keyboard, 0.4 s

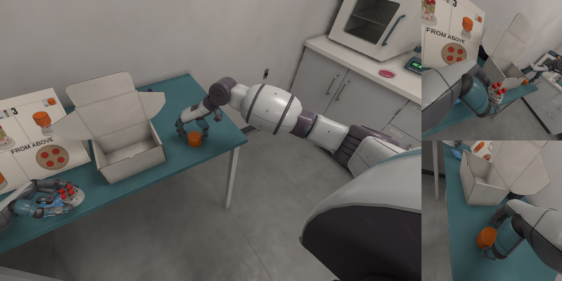R -73 627 579, 0 100 0, -98 0 19, 69, tips 22 13 153, 34 103 155, 9 103 154. L -443 584 275, 85 48 21, 25 -1 -97, 32, tips 21 -22 153, 22 -93 155, 9 -56 78. Base. Head -30 49. Camera 675, 0 75 66, 100 0 0

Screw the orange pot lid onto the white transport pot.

R> f10 x8 thumb 0 2 0 index 0 -1 0 middle 0 -2 0 L> x15
